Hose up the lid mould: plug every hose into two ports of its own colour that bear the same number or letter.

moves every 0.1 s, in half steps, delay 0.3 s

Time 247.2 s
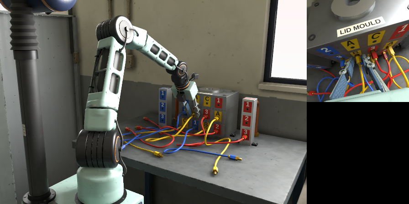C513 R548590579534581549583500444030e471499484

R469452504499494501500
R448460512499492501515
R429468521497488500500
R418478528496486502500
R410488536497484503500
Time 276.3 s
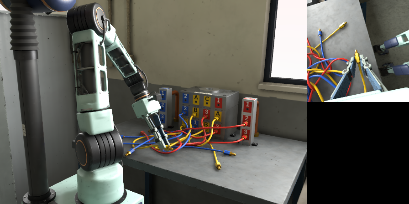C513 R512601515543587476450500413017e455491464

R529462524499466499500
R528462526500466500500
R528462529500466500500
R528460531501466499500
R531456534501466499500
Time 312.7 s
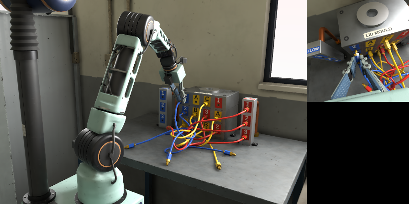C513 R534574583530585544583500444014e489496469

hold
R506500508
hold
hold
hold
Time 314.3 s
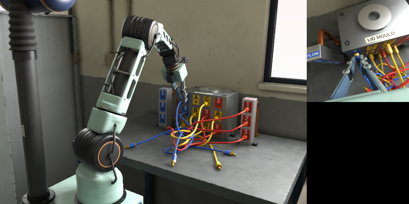C513 R536574587529586542583500444014e493500474

R523500532
R515500519
R506500508
R501500501
R500498497
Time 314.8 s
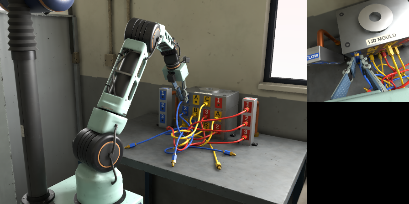C513 R537575588528587540583500444014e494501477

R500498497
hold
hold
R499498499501500499515
hold
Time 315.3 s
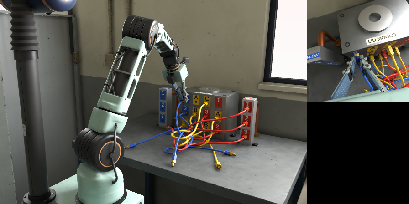C513 R537575588529585544583501444014e492499474

hold
hold
hold
hold
R498490496497498503500
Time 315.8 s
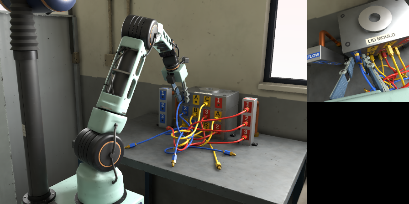C513 R536574588529585544583500444030e492499473

R495470493493492505500
R491460489490484505500
R487464482490480505500
R485476475490476505500
R483486471490472505500
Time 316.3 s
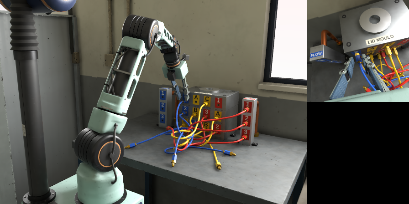C513 R536570587526587543585500447030e492499473

R480496465489470506500e517498478
R477504463489468506500
R479510461489466503500
R477514460489466503500
R477520457487466502500
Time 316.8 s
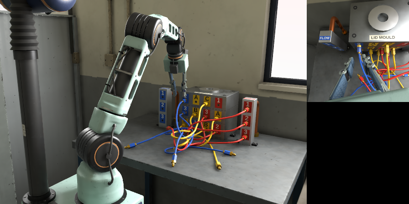C513 R531566579512591539596500470030e495498468

R478524458489466500500
R477524463489466500500
R480524463487468499500
R483526465487472499500
R483526471487474499500
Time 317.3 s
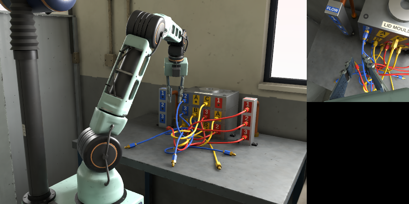C513 R525570568499595532600500502030e496497463

R488524478489478498500
R492522485489482498500
R495516493491488498500
R500508497
hold
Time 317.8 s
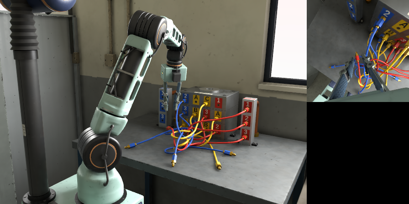C513 R521577560494598520596500527030e497497462

hold
hold
R490504493490506499500
R480510487480512495500
R483526489477512492500
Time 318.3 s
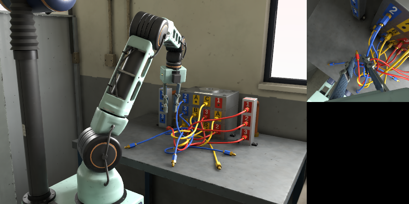C513 R520579559495598517595500531030e498498463

R490540493480510495500
R499550499487506499500
R503554500496504499500
R507550501
R507544501500500500500
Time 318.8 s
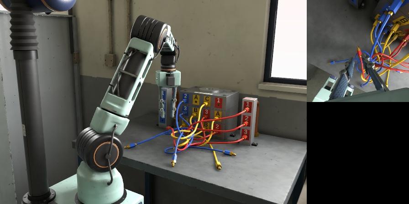C513 R517585557499600501598501522030e499500470

R506536503
R503526500e513508501
R501514499
hold
hold
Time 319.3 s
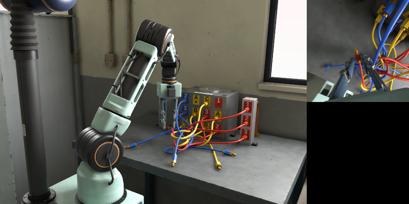C513 R518597557499600500598501521030e502503474

hold
R500500500500500500470
hold
hold
hold
hold
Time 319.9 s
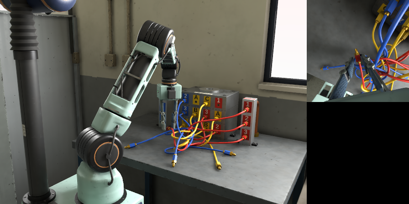C513 R518599557499600500598501521027e503504473

hold
hold
hold
hold
hold
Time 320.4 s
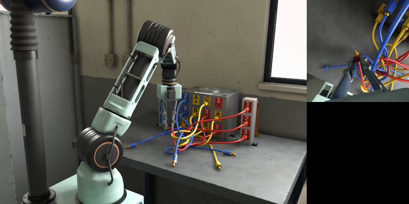C513 R518599557499600500598501521015e503504473

R500492500504500501500
R501484499511500502500
R500470497521502503500
R497458497530504506500
R497452494531504507500
R497450497531506507500
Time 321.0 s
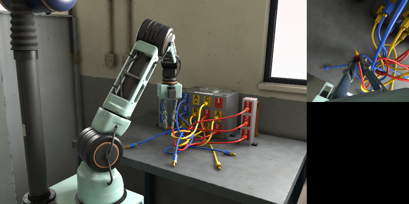C513 R518597557499600504598501521014e502502471

R496448502530512506500
R493448505526516505500
R492448506520524502500
R493448510510530501500
R496452510503532500500
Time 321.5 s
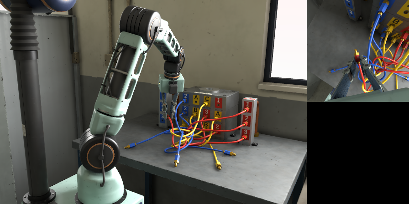C513 R518584556495594533599500515014e491493454

R505460507500532500500
R512468505497532500500
R514474502496532502500
R523480499496534502500
R528482496496534502500
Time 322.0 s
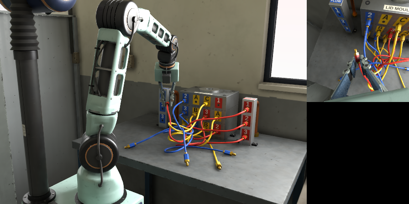C513 R517571558505591542599500488014e477490451

R534486493496534502500
R539490490496534502500
R546494485497534500500
R553494484499532501500
R564494480500532500500
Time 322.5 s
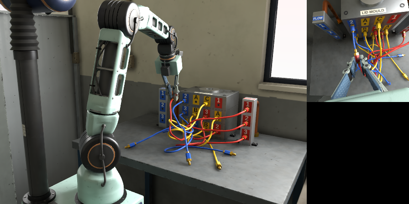C513 R524565558515593535591501458014e479490453

R575498474500528500500
R582502472
R585510472501500499500
R581528480501486499500e549514494
R575544493499478499500
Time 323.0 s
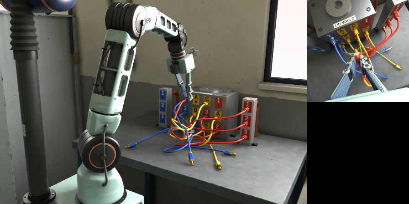C513 R540564553524593527574501433014e484491455

R569542520500480497500
R560532544501486499500
R542520546
R523510534
R512500522500502497500
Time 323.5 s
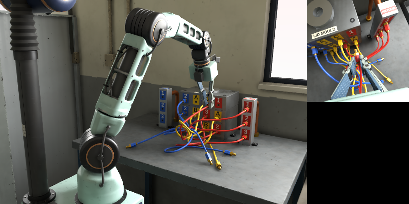C513 R561572550521593530581501442014e499496455

R509498517
R507500510
hold
hold
hold
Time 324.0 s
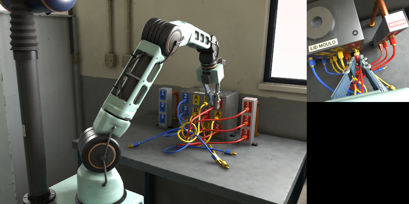C513 R568575559521593530582500443014e508503463

R500500503
R502500507
R505500510
R508500512
R511500515
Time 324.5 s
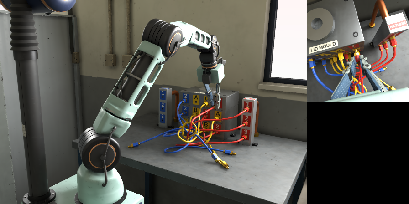C513 R568575560521593530582500443014e508503463

R511500515
hold
R506500508
hold
hold
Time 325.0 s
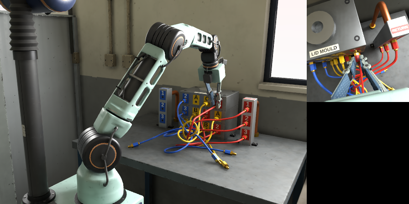C513 R570575562520593529582500443014e510505466

R512500516
R518500525
R520500529
R523502534
R526502537
R524502536
hold
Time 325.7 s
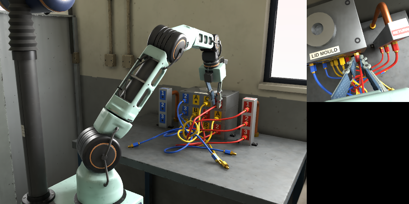C513 R571575563519594528582500443014e512508469

hold
R515500522
R507500510
R503500503
R499500499
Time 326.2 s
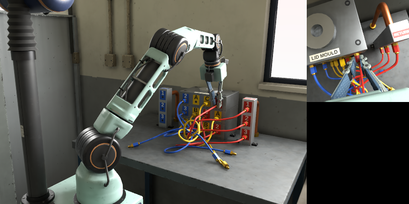C513 R572575564518595526582500443014e514510472

hold
R499498499
hold
hold
R499498499503500500515
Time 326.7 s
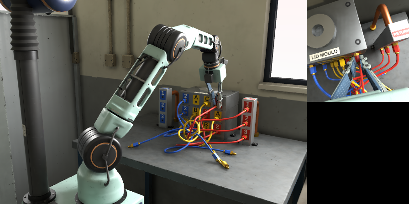C513 R571575564520593529582500443014e511507468

hold
hold
hold
hold
hold
R499488499499504501500
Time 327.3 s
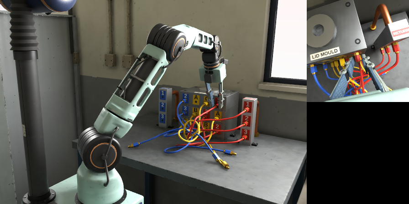C513 R571575564520593530582501443030e511506467

R498466496496510502500
R497454492494518503500
R495456485496526504500
R494466480496532504504
R495474476496536504500
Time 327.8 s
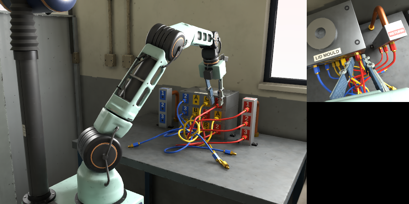C513 R571570563521594528579500439030e510506468

R493480472496536504500
R493484469496536504500
R491490465496538504500e493494499
R491496465496538507500
R493500461497538506500
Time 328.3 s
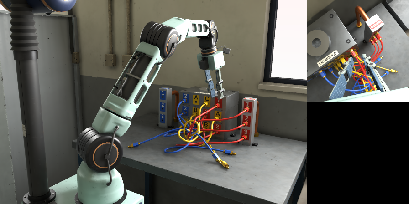C513 R569562557524596517557501418034e506504471

R493502461497536506500
R490506461497536506500
R491512459499538507500
R490512458499538507500
R491514456499538507500
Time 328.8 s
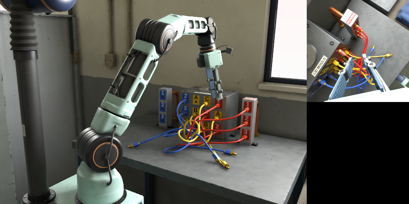C513 R567562547523597506524501403034e503502469

R491518456499536507500
R491520456500536506500
R491522456500538506500
R490522458500538506500
R491524459502538507500
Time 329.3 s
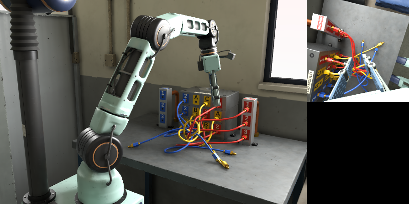C513 R565566535517598499489501401034e500499466

R491524459502538507500
R491526459502536507500
R490528461503536506500
R491526462503538506500
R491526465503538506500
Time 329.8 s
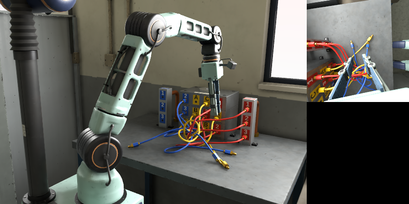C513 R562572524510599495454500411034e496497462

R493526466503536506500
R493524469504536504500
R495522473504536504500
R495520476504534504500
R495518479506528503500
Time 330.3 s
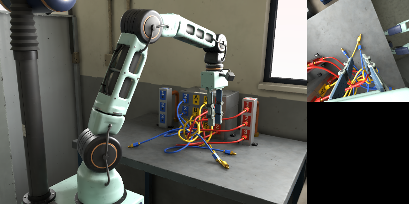C513 R560580514504600496426500433034e493495458

R496514483506524503500
R498508490503516503500
hold
hold
R500500500
